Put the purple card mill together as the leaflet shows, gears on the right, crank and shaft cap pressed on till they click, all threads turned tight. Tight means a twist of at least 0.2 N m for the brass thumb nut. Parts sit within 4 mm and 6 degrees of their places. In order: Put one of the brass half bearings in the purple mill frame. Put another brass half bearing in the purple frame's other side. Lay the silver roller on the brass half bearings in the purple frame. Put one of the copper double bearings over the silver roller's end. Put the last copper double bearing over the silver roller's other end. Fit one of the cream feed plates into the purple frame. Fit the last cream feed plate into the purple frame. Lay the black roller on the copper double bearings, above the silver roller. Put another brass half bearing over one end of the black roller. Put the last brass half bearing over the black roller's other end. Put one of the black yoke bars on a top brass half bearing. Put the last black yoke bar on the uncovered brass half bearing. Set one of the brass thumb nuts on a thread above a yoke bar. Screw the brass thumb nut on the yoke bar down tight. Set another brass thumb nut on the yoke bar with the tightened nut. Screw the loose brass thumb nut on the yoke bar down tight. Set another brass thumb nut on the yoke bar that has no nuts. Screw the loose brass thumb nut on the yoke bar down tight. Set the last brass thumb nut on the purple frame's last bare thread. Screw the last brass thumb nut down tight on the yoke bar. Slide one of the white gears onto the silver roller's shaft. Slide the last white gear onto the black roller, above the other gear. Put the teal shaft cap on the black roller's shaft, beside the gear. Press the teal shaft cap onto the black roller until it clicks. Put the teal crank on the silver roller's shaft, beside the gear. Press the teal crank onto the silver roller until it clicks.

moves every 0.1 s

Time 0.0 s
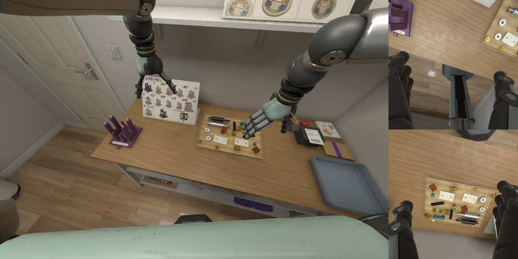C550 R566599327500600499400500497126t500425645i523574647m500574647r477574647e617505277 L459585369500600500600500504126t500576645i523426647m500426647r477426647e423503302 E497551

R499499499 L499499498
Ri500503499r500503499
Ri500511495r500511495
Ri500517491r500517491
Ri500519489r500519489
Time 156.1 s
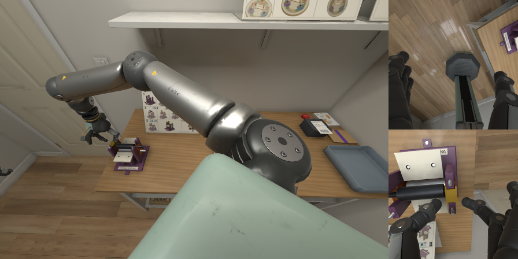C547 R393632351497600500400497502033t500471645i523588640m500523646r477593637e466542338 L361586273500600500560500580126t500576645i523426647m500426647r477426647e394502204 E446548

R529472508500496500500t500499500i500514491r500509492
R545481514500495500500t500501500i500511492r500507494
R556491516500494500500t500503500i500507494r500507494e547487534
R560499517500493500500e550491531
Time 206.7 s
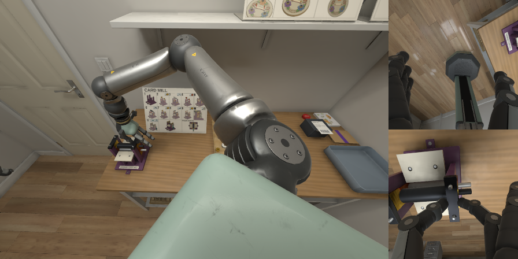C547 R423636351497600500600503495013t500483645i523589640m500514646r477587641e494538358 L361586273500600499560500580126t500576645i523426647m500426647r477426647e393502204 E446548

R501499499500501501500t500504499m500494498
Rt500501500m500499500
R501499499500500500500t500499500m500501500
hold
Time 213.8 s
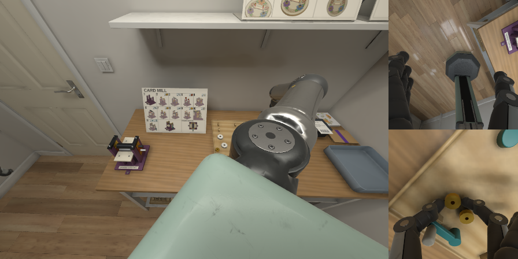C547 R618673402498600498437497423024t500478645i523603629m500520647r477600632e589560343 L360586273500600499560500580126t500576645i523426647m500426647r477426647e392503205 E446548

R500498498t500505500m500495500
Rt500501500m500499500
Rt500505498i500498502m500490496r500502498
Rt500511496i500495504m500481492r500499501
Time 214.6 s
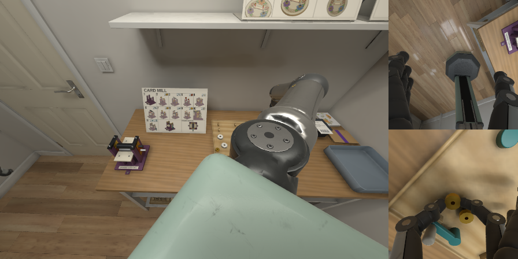C547 R618672402498600498437497423018t500480645i523595635m500517646r477592638e590559343 L360586273500600499560500580126t500576645i523426647m500426647r477426647e392503205 E446548

R496477498500499500500t500516494i500493505r500493504
R482477495500494500500i500493504m500477490r500493504
R464482492500487500500t500510497i500493504m500484494
R450488491500482500500t500509497i500493504m500486495r500494503
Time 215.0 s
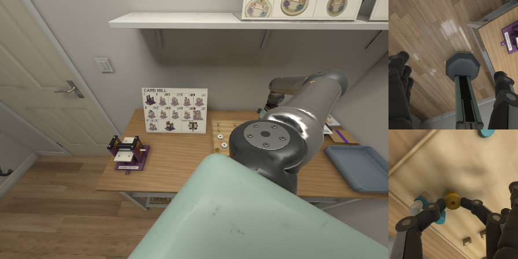C547 R607663400499600498448498415019t500480645i523587641m500517646r477585642e595554338 L360586273500600499560500580126t500576645i523426647m500426647r477426647e392503205 E446548

R440493489499478500500t500507498i500493504m500490497r500494503
R436496489499477500500i500493503
R437496489500477501500r500496502
R437496488500478501500i500497501m500489496
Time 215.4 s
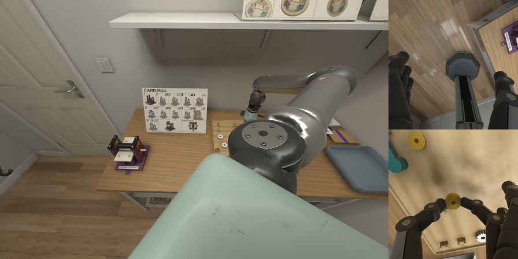C547 R580662396500600497480497402020t500480645i523579644m500518647r477579645e597551336 L360586273500600499560500580126t500576645i523426647m500426647r477426647e392503205 E446548

R436496488500477500500
R436496488499477500500
R437496488499478500500
R437496489500477501500
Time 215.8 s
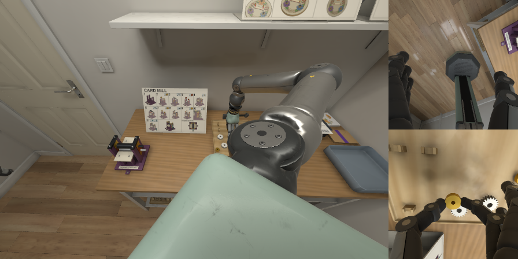C547 R552660391501600497515497401020t500480645i523578645m500518647r477578645e592551341 L360586273500600499560500580126t500576645i523426647m500426647r477426647e392503205 E446548

R438496489500477501500
R437496488499478500500
R436496488499478500500
R438496488500478500500
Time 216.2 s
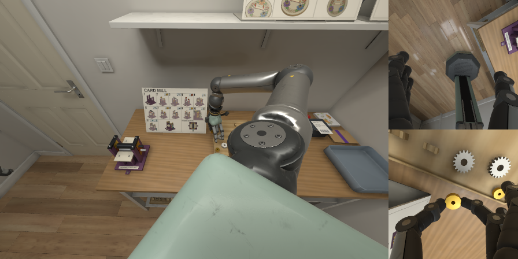C547 R524659387502600497548497412020t500480645i523578645m500518647r477578645e581556351 L361586273500600499560500580126t500576645i523426647m500426647r477426647e392503205 E446548

R436496488500477501500
R437495488500477501500
R438495487500477500500e451510523
R439493486500477500500
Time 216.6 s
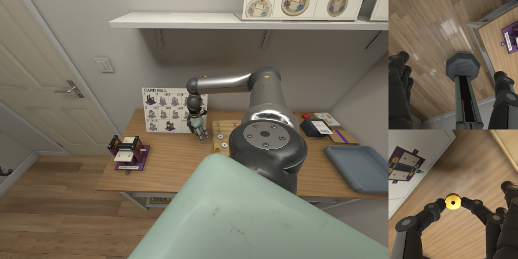C547 R497657382502600498575497434020t500480645i523578645m500518647r477578645e563561361 L361586273500600499560500580126t500576645i523426647m500426647r477426647e393502204 E446548

R438489485500477500500e446503517
R439486481500477500500e445494514
R441482479500477500500e443481511
R444478477500477500500e444472507
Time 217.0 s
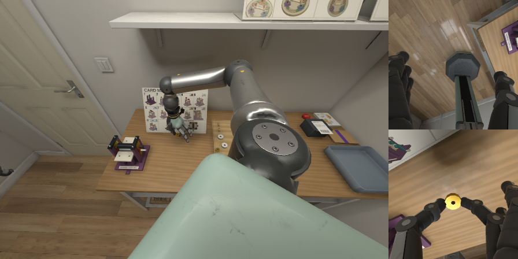C547 R470651374503600499594496465020t500480645i523578645m500518647r477578645e540558367 L361586273500600499560500580126t500576645i523426647m500426647r477426647e393502204 E446548

R446474476500477500500e443464501
R448472475500477501500e444461495
R449471474500477501500e447467491
R450471473500478500500e448473487
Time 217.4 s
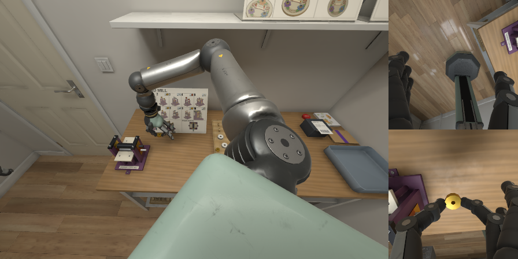C547 R448639364503600500600497499020t500480645i523578645m500518647r477578645e517543366 L361586273500600499560500580126t500576645i523426647m500426647r477426647e393502204 E446548

R449471473500478500500e447473482
R448472474500477500500e448476478
R448476475500477500500e448485475
R444481476500476500500e445490470
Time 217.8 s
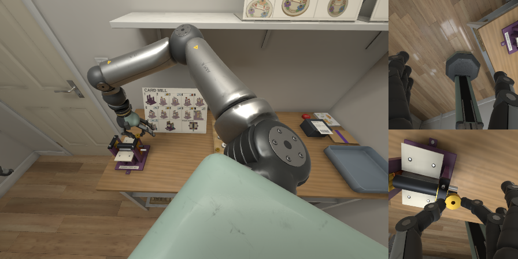C547 R424628354504600501594496534020t500480645i523578645m500518647r477578645e495532357 L361586273500600499560500580126t500576645i523426647m500426647r477426647e393502205 E446548

R443489478500476500500
R442496480500477501500i500499501m500488495
R444502483500479501500t500509497m500485494
R455503487501483501500t500511496m500483493
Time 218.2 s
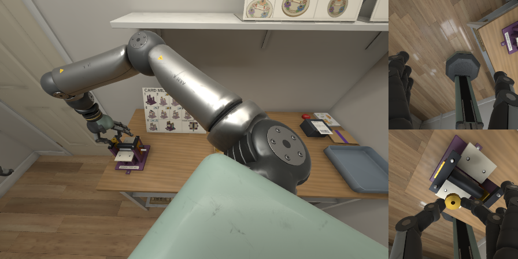C547 R399627346503600502578497563019t500480645i523578645m500517646r477578645e472533341 L361587273500600500560500580126t500576645i523426647m500426647r477426647e394502205 E446548

R469502491501488501500t500513495m500481492
R486499495500494501500t500514495m500480492
R498499499
Rt500511496m500484493r500499500
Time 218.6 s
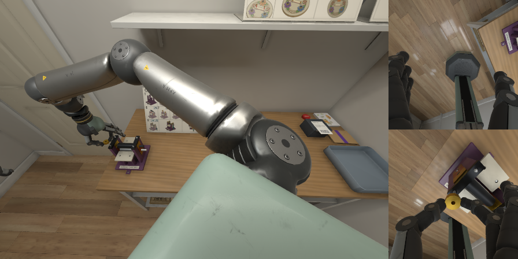C547 R393627344502600502572497569019t500481645i523578645m500517646r477578645e464535333 L361586273500600500560500580126t500576645i523426647m500426647r477426647e393502205 E446548

Rt500506498m500489496
hold
hold
R502499499t500507498
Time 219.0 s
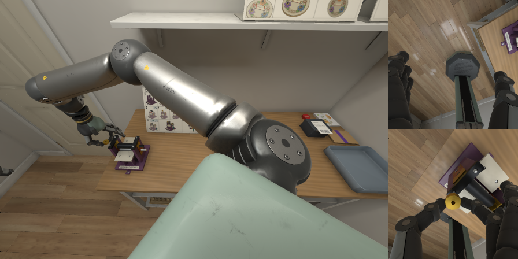C547 R393628344502600502573497569019t500480645i523578645m500517646r477577645e464535333 L361587273500600500560500580126t500576645i523426647m500426647r477426647e393502204 E446548

R504500500
hold
hold
hold
hold
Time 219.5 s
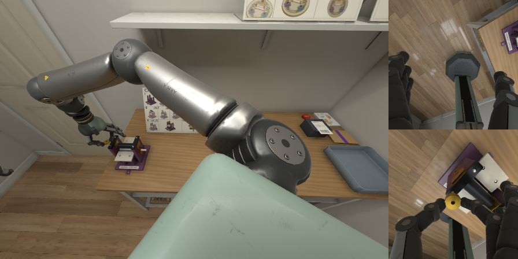C547 R393628345502600502573497569020t500480645i523578645m500517646r477577645e464535334 L361586273500600500560500580126t500576645i523426647m500426647r477426647e393502204 E446548

R502506499502500501500
R502511499503500502500
R503508499
R502502500501500501500
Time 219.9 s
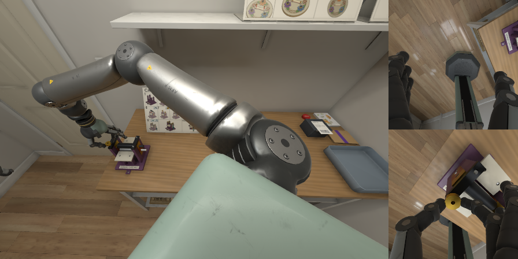C547 R394631345501600505573496569020t500480645i523578645m500517646r477577645e465536335 L361587273500600500560500580126t500576645i523426647m500426647r477426647e393502204 E446548

hold
hold
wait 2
R502500499
R502502499499500499500
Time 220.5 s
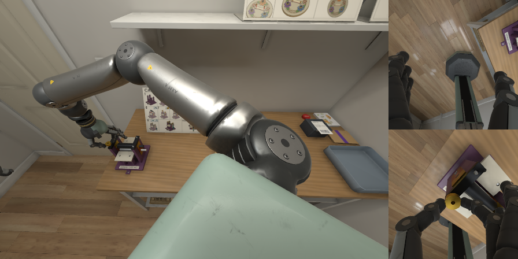C547 R393631345500600505573496569020t500480645i523578645m500517646r477577645e465536335 L361587273500600500560500580126t500576645i523426647m500426647r477426647e393502204 E446548

R502503499
R502503499
R502502499
R502502499500504501500
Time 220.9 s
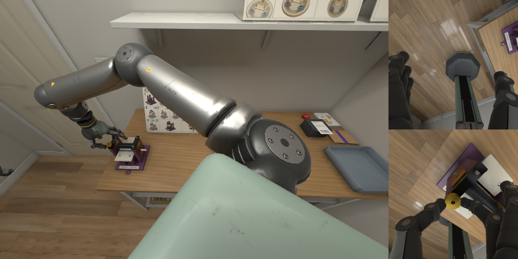C547 R394633345501600504573496569020t500480645i523578645m500517646r477577645e465537335 L361587273500600500560500580126t500576645i523426647m500426647r477426647e393502204 E446548

R501501499500523501500t500508497m500488496
R501500499500543500500t500509497m500487496
R501500499500552500500t500510496m500485494
R501501500500554500500t500512496m500482493e491510491
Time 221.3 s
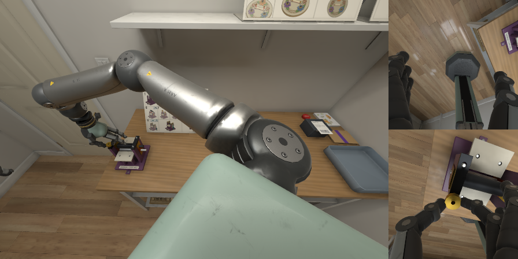C547 R393633345502600504598497522019t500480645i523578645m500517646r477577645e463542335 L361586273500600500560500580126t500576645i523426647m500426647r477426647e393502205 E446548

R501500500500555500500t500513495m500480492e491504489
R501500500500555500500t500515495m500478491e492504490
R502500501500554500500t500515494m500477490
R502500501500554500500e495507495
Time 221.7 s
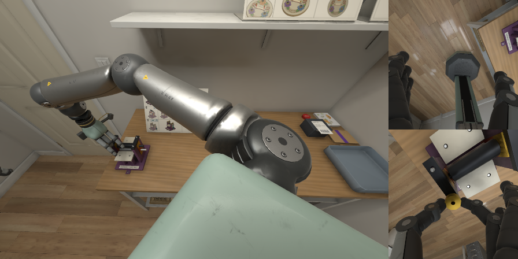C547 R393633345505600501582497443018t500481644i523578645m500517646r477577645e461543332 L361586273500600500560500580126t500576645i523426647m500426647r477426647e394502205 E446548

R502500501500555500500e497503497
R502500501500554500500e498503498
R503500501500554501500e500505501
R503500501500554500500e502505504
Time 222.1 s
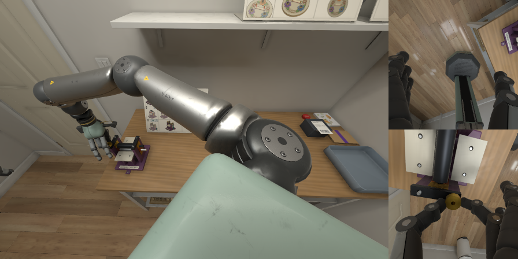C547 R393633345503600497514497401018t500481644i523578645m500517646r477577645e462543333 L361586273500600500560500580126t500576645i523426647m500426647r477426647e393502205 E446548

R503500501500555500500e502502503
R503500501500555500500e503501504
R504500501500555500500e505503507
R504500500500555500500e505501506
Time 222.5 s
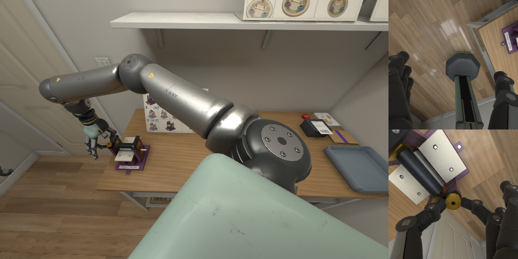C547 R393633346500600496436497423018t500481644i523578645m500517646r477577645e464543336 L361586273500600500560500580126t500576645i523426647m500426647r477426647e394502205 E446548

R504500500500555500500e505501506
R504499500500554500500e504502505
R504500499500554500500e503503504
R504500499500555500500e503501503
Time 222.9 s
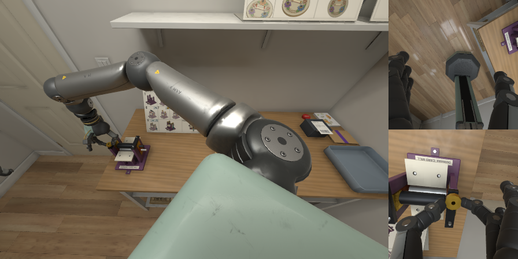C547 R393633346497600497400497495018t500481644i523578645m500517646r477577645e467543340 L361586273500600500560500580126t500576645i523426647m500426647r477426647e394502204 E446548

R503499499500555500500e501501501
R503499499500554500500e500501500
R503500498500555500500
R503499498500550500500
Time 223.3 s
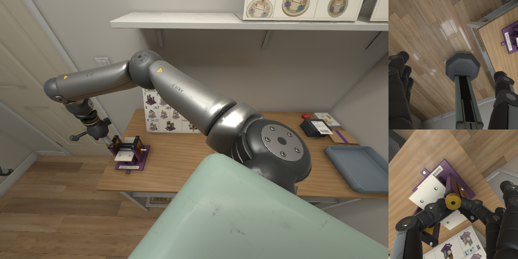C547 R394633345496600500429497571018t500481644i523578645m500517646r477577645e469544341 L361586273500600500560500580126t500576645i523426647m500426647r477426647e393502204 E446548

R503499499500531500500
hold
R502499499
R502499499500500500500
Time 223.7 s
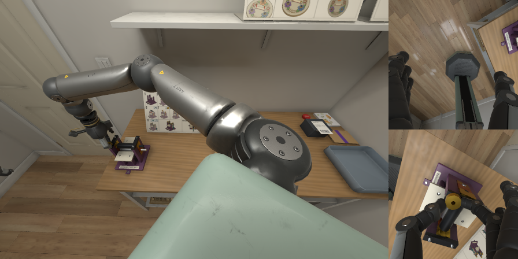C547 R394633345496600501451497587018t500481644i523578645m500517646r477577645e469545341 L361586273500600500560500580126t500576645i523426647m500426647r477426647e394502204 E446548

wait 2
Rt500511496m500482493
Rt500504499m500494498
Rt500499500m500501500
R502499500500496500500
R500499500501475499500t500499500e494493492
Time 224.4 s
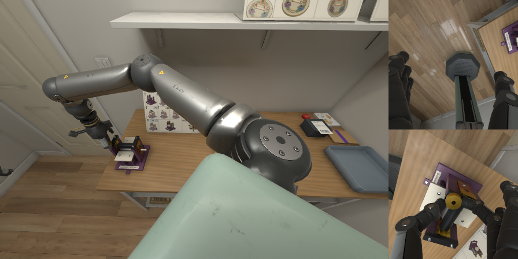C547 R394633345497600501449497586022t500480645i523578645m500519647r477577645e469545341 L361586273500600500560500580126t500576645i523426647m500426647r477426647e393502204 E446548

R499498500502453498500t500499500m500500499
R499497499502444499500t500497500m500502500
R499498498501442500500t500495500i500508496m500505500r500508496
R501499499500441500500t500494500i500514492r500516491e496490493
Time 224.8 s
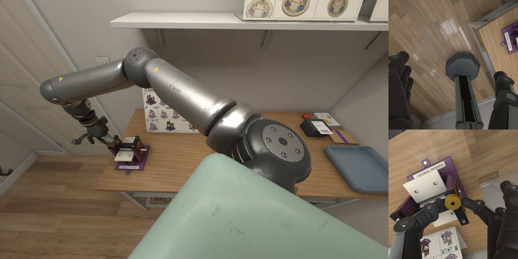C547 R393633345497600501403497525026t500477645i523579645m500521646r477578645e467540339 L361586273500600500560500580126t500576645i523426647m500426647r477426647e394502205 E446548

R502499499500442500500t500497500i500514492m500503500r500517491
R502499499500442500500i500513491r500516490
R502499499500442500500i500512491r500511492e494488489
R501499499500442500500i500510492r500507494
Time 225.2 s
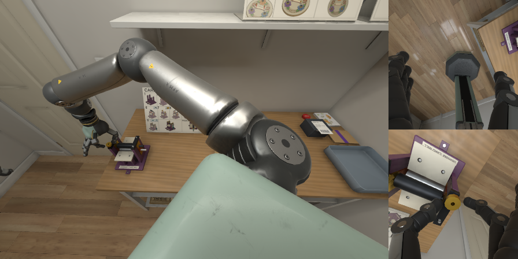C547 R393633345498600498419497441032t500474645i523595635m500524646r477598633e466534336 L361586273500600500560500580126t500576645i523426647m500426647r477426647e393502204 E446548

R502499499500441500500
R502500499500443500500i500504497
R502499500500444500500r500503497e493499491
R502499500500444500500e494506495
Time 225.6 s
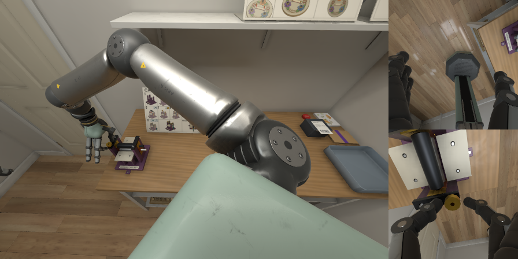C547 R393633345500600497493497400032t500474645i523603629m500524646r477600631e464530332 L361586273500600500560500580126t500576645i523426647m500426647r477426647e393502205 E446548

R502499500500445500500e494508496
R502500500500445500500e494509496
R502500499500444500500e495508496
R502499499501445500500e495508496
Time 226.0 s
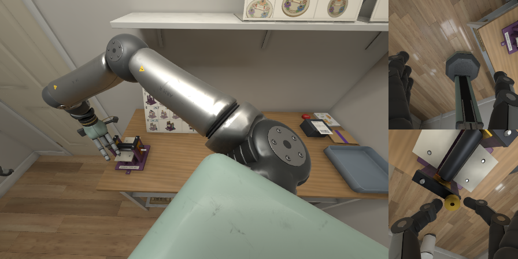C547 R393633345503600497570496428032t500474645i523603629m500524646r477600631e463532331 L361587273500600500560500580126t500576645i523426647m500426647r477426647e393502204 E446548

R502498500501444500500e495509497
R502499500500444500500e496510499
R502500500500445500500e496510499
R502500500500444500500e496509499
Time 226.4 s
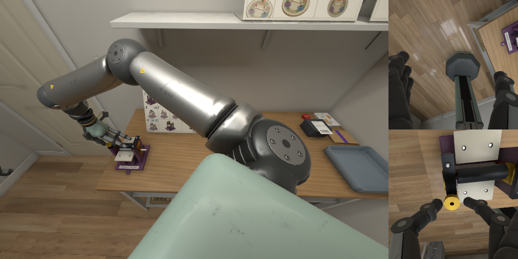C547 R394633345503600500600497505032t500474645i523603629m500524646r477600631e463535332 L361586273500600500560500580126t500576645i523426647m500426647r477426647e393502205 E446548

R501499500500443500500e498507500
R501499500500443500500e499505500
R502500499500442500500e499503500
R502499499500455500500
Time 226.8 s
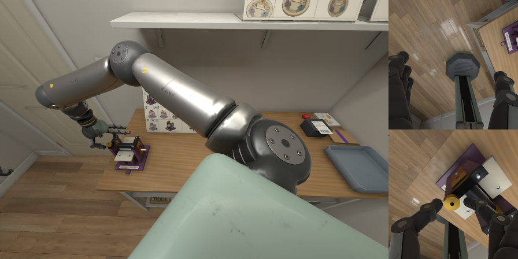C547 R393633345502600502560497580032t500474645i523603629m500524646r477600631e463535333 L361586273500600500560500580126t500576645i523426647m500426647r477426647e394502204 E446548

R502498500500479500500e499502499
hold
hold
hold
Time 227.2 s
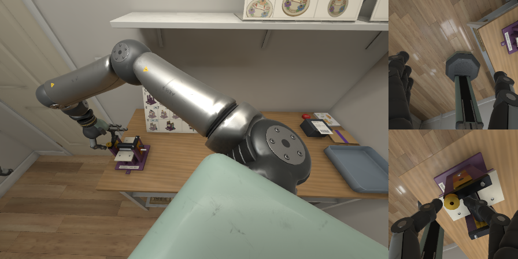C547 R393632346502600503544497590032t500474645i523603629m500524646r477600631e464535333 L361586273500600500560500580126t500576645i523426647m500426647r477426647e394502204 E446548

Rt500503500m500497500r500502498
Rt500505500m500495500
hold
Rt500505500m500496500
Rt500503499m500495498
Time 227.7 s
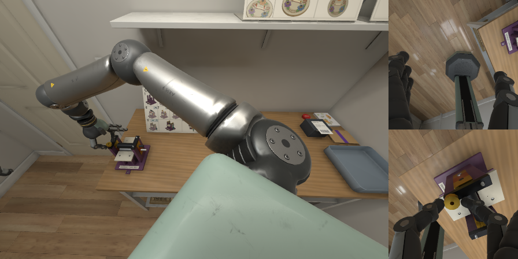C547 R393632345502600503544497590024t500478645i523603629m500519646r477600632e464535333 L361586273500600500560500580126t500576645i523426647m500426647r477426647e394502205 E446548

R501500499500504500500t500511496i500497503m500483493r500500499
R502500500500524500500t500517493i500494505m500475488r500497503
R502500500500546501500t500518492i500494505m500475488r500494505
R502499500501557501500t500518492i500494505m500474487r500494504
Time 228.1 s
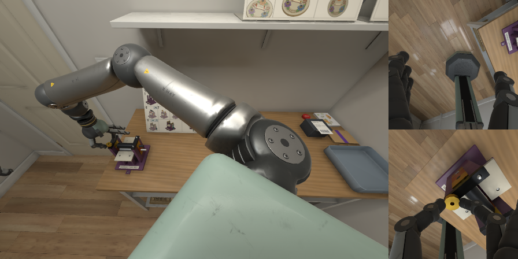C547 R393633345502600502573497569018t500480644i523598633m500516645r477596635e464538334 L361586273500600500560500580126t500576645i523426647m500426647r477426647e394502205 E446548

R502499500500558500500t500519492i500494505m500473487r500494504
R502499500500558500500i500494505r500496503e494513496
R502499500500559500500t500519492i500494504r500493504e495509496
R502499500500558500500e497504497
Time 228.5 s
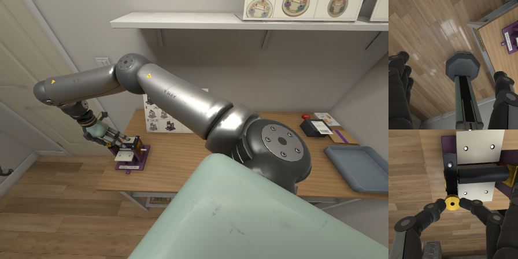C547 R393633345503600500599497487018t500480644i523591638m500516645r477590639e463543334 L361586273500600500560500580126t500576645i523426647m500426647r477426647e394502205 E446548

R502499500500555501500i500497502r500497502
R502499500500555501500i500495503r500496502e499505500
R502499500500556500500
R502499500500556500500t500518493i500497502m500474488r500498501e500506501
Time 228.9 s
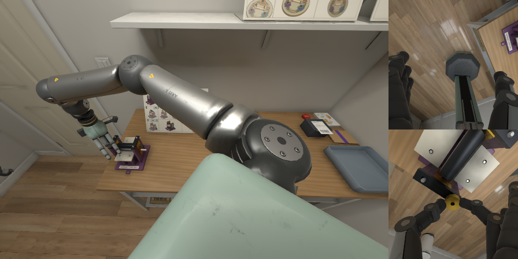C547 R393633345502600498556497417018t500481644i523586641m500516645r477583643e464544336 L361586273500600500560500580126t500576645i523426647m500426647r477426647e393502205 E446548

R502499500500555501500i500498501r500497501
R502499500500555501500e501503502
R502499500499555500500t500517493m500475488
R502499500500555500500t500516494i500498501m500475489r500497501e500504501
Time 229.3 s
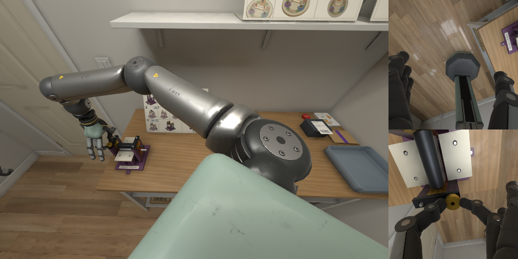C547 R393633345499600497476497403018t500481644i523584643m500516645r477580644e465546338 L361586273500600500560500580126t500576645i523426647m500426647r477426647e393502204 E446548

R502499500500556500500t500515494m500476489r500497501
R502499500500556501500i500498501m500477490e501500501
R502499500500555501500e500499500
R502498500500555500500t500514495m500478491e499497498
